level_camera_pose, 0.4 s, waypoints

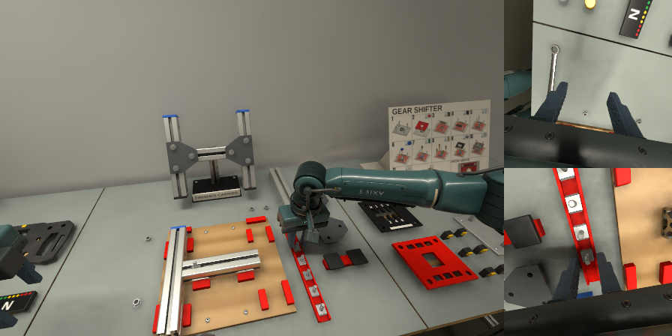R 120 491 346, 0 100 0, -98 0 -19, 26. L -389 389 164, 0 100 0, -18 0 98, 58. Base. Camera 1381, 0 59 81, 100 0 0
R530623337500600500402500481026 L403597291500600500482500598058 B500500500

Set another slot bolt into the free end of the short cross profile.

R530625337500600500402500481026
